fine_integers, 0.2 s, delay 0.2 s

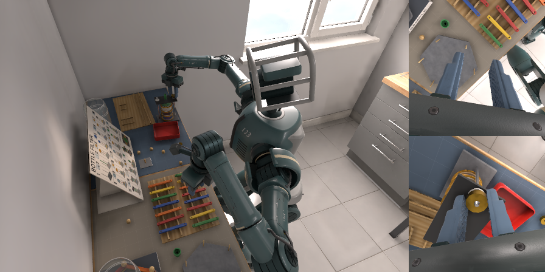R 437 -455 168, 0 0 -100, -88 48 0, 25. L 303 287 340, 13 -11 -98, -65 -76 0, 32. Base. Camera 296 734 979, -2 -72 -69, -100 2 2
43743,-45483,16846,15969,-27050,75,2522,30281,28709,34035,28830,-10540,2506,3241,0,0,0

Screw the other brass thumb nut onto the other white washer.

43782,-45389,16949,16079,-26986,76,3576,30313,28686,34053,28829,-10539,2499,3241,-2,4,0
